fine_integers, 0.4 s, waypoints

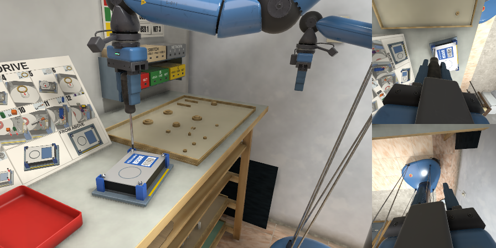R 221 -225 150, 1 0 -100, -5 -100 0, 45. L 640 291 188, 1 0 -100, -93 37 -1, 30. Base. Camera 300 830 360, 31 -88 -36, -94 -34 2
22096,-22517,15029,-31390,845,-143,4547,64027,29079,18804,-17623,25978,-114,3005,0,0,0

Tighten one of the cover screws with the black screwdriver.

22205,-22480,15014,-31395,845,-125,4547,64102,29088,18372,-9425,29912,-122,16,21,5,0
